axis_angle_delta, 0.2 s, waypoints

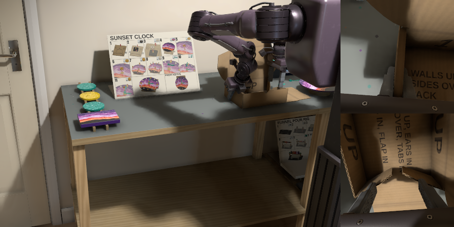R 539 -123 76, 0 0 -100, 100 5 0, 74. L 551 92 19, 52 3 -85, 6 -100 0, 9. Base. Camera -997 885 695, 87 -28 -41, -30 -95 2

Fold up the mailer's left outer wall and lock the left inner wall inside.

right position: -0.2 -2.2 -0.5; rotation: -0.16 0.14 -0.98 0.5; gripper: 7.4
left position: 0.1 -0.2 -1.5; rotation: -0.21 -0.92 0.34 0.8; gripper: 0.8
base: 0.0 0.0 0.0
